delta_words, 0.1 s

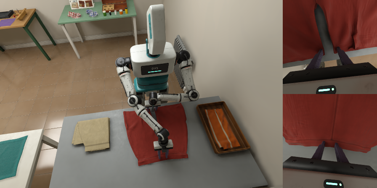R 115 1124 209, 4 94 -34, 99 -1 10, 42. L 50 1126 610, -1 99 10, -100 0 -10, 62. Base. Camera 1143, -3 82 58, 100 4 0

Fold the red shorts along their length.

R down 2 tipaway 0 L down 1 tipaway 0 close 10 B500500500
